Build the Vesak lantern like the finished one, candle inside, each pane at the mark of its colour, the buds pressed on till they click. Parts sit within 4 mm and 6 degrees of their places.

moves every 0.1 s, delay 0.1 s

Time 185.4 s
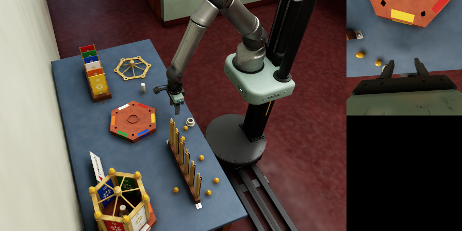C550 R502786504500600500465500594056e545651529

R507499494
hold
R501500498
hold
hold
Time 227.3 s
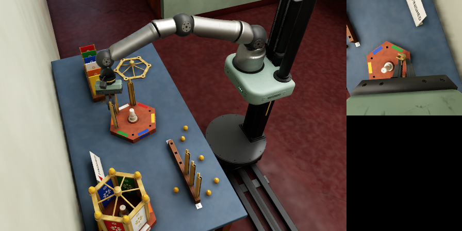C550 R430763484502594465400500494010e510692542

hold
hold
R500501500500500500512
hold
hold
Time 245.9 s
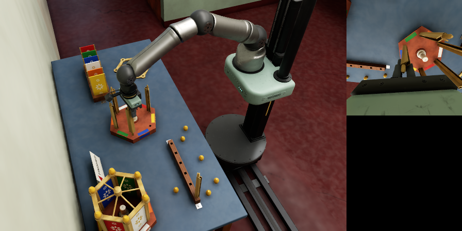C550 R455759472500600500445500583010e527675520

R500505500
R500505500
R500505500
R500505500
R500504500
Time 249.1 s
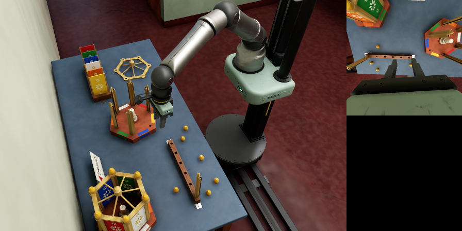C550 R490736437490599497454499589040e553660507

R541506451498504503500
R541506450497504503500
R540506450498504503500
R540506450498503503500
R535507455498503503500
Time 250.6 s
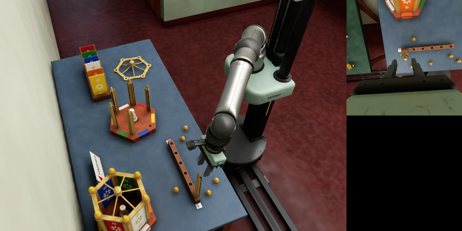C550 R525743394481598493465500594040e568681482

R494528498
R492536497
R493535497
R495528498
R496520498
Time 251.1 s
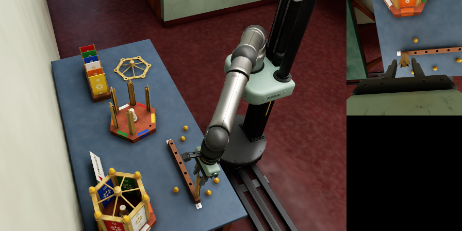C550 R521760392481598493465500594040e566689480

R497513499
R499506499
hold
R500500500
R500500500500500500460
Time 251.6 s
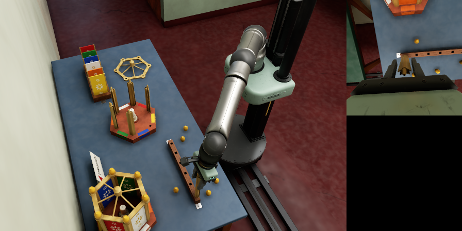C550 R521764392481598493465500594040e565691479

hold
R500500500
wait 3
R500492500
R500482500
R500467501500499500500
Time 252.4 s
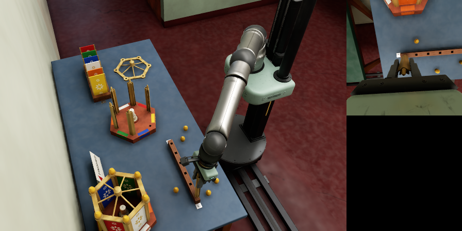C550 R520761392481598493465500594029e565690479

R498457504500496500500
R492455514502488499500
R484461525504478498500
R475472537505471497500
R471481546505467497500
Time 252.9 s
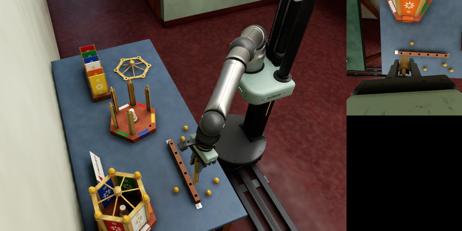C550 R517741398484598492447498585029e563679486

R469488550504464497500
R469492552503462497500
R470495553503460497500
R470497553502459497500
R471499552501458497500
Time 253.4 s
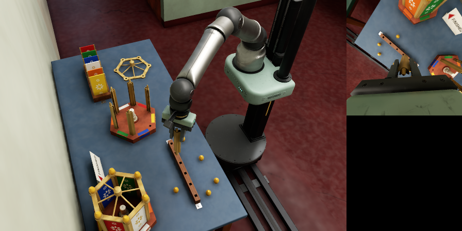C550 R499734429496600491403498523029e548660511

R471501553500458496500
R472502554499460497500
R472504554498461497500
R474507554497463497500
R474512553496466497500
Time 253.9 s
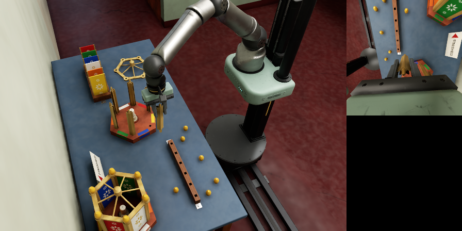C550 R483736459509599491414503449029e536657532

R476519551496468498500
R479526545496470498500
R486533532497477498500
R493535518498486499500
R497528508499493500500
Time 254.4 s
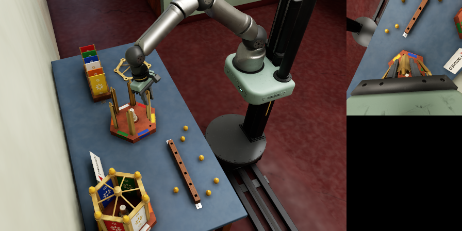C550 R473747481518598491450501414029e527662543

R499518502
R500508500
hold
hold
hold
hold
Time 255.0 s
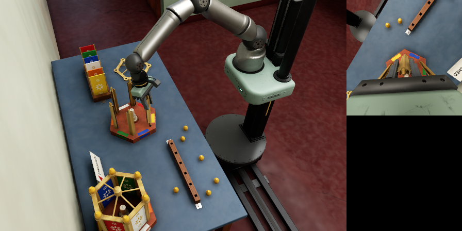C550 R472756483519598491455500411029e524665544

R499501500
R499503499499499500500
R499505499
R500505500
R500505500
R500505500
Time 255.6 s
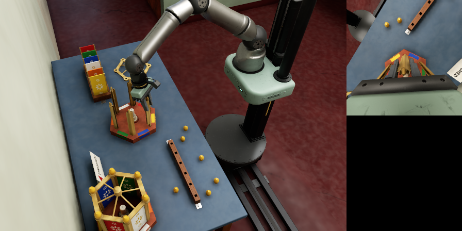C550 R472758483519598490456500410029e523666544

R500507500
R500500500
hold
hold
hold
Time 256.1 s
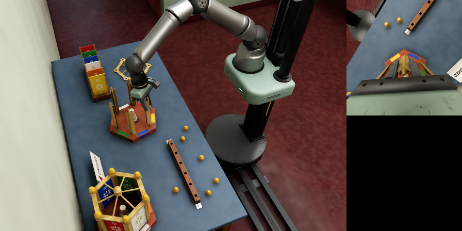C550 R472758483518598490456500410029e523666544

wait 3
R501499500
hold
R501502500
R500504500
R500505500
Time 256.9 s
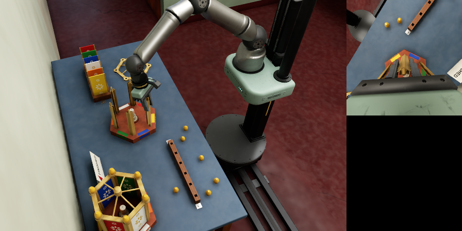C550 R472758483518598491456500410029e523666544

R500505499
R500505499
R500505500
R500505500
R500505500
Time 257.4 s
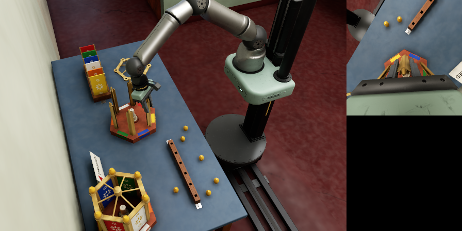C550 R472761483518598491456500410029e523667544

R500505499
R500505499
R500505500
R500504500
hold
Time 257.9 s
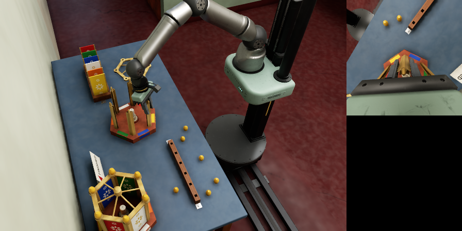C550 R472764483519598491456500410029e522668544

hold
R500501499500500500512
hold
R500500500
hold
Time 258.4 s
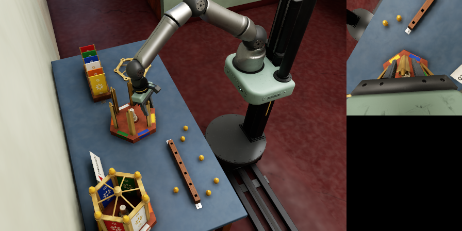C550 R472764483519598491456500410041e522668543

hold
hold
hold
R500492500
R500480500
R500463500
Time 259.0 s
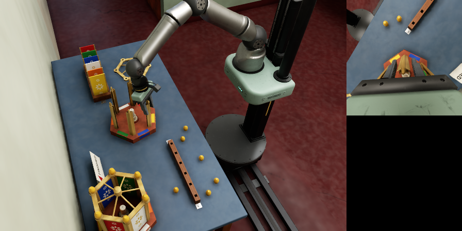C550 R472760483519598491456500410041e523667544

R499451501500501501500
R496446503501505501500
R491449508502511501485
R479460518503522502500
R466471529504533504500
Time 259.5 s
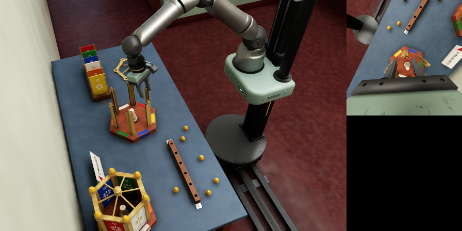C550 R467733487514599490439501420025e530658546

R457483536504540505500
R454491539503543505500
R455498539501545506500
R456503537499545506500
R457506536498545506500
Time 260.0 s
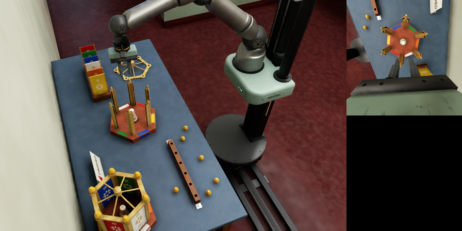C550 R443729508496599490401495491026e528659549

R457510537496545505500
R458513537494544505500
R458517537493544506500
R457523537492543506500
R460529536490541505500
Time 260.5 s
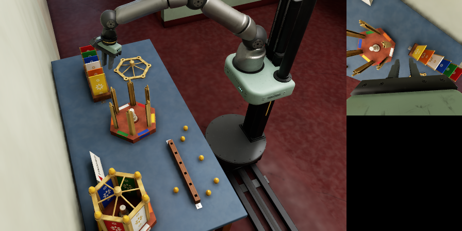C550 R419737529477597490429490570026e521667552

R468534529490535505500
R478534519492526504500
R489527508495515502500
R496519503498507501500
R500509500
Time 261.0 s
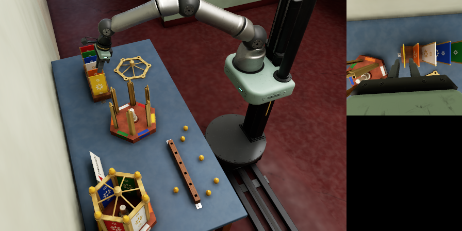C550 R409752538468594490464498593026e515675554

hold
hold
R500500500
R500500500
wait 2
R498506499
R496513498
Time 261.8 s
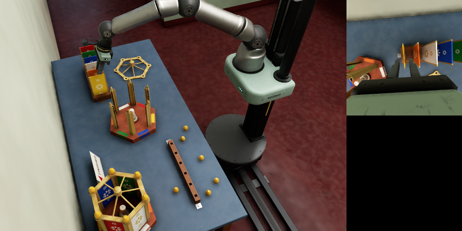C550 R409753538467594490465498594026e515676554

R494518498
R493519498
R494516498
R496511498
R498505499
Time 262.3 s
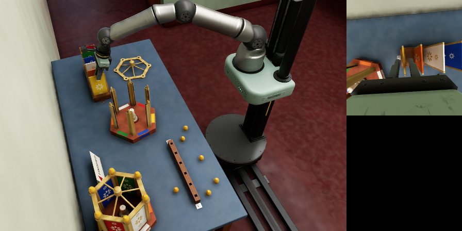C550 R406763537468594490465498594026e511683553

R499502500
hold
R500500500500500500475
hold
hold
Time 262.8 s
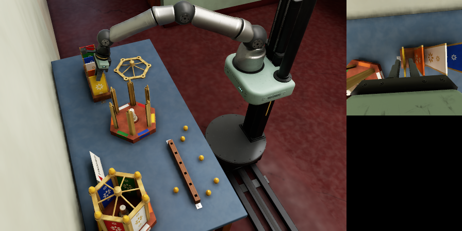C550 R405764537467594490465498594003e511684553

hold
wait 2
R500492500
R501482500500499500500
R501466500500498500500
R502453499500496500500
